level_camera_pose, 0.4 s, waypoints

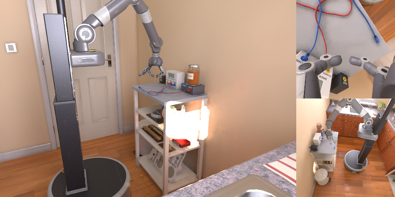R 55 329 1661, -2 99 16, -94 -8 34, 17, tips 0 -21 158, 30 125 157, 0 19 160, -30 116 165. Base. Camera 1292, 0 30 95, 100 1 0
R514582665498599516406492534017t500500500i500500500m500500500r500500500 B500500500

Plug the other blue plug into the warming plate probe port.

R489586669494600502401495484017t500501500i500500501r500505495
